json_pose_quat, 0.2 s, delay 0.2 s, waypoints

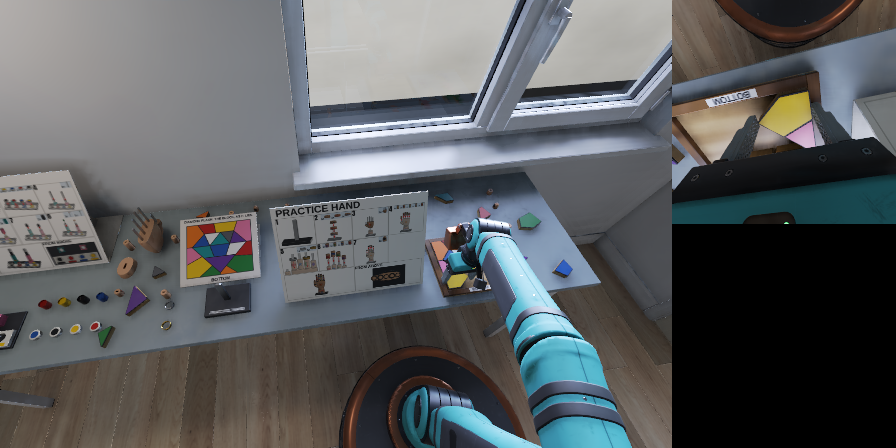R 343 -225 33, 0 0 -100, 31 95 0, 74. Camera 140 298 898, 51 -26 -82, -45 -89 1
{"arm": {"position": [0.343, -0.225, 0.033], "rotation": [0.002, -0.154, -0.988, -0.001], "gripper": 0.074}}

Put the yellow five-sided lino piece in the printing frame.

{"arm": {"position": [0.343, -0.224, 0.031], "rotation": [0.001, -0.152, -0.988, 0.001], "gripper": 0.088}}
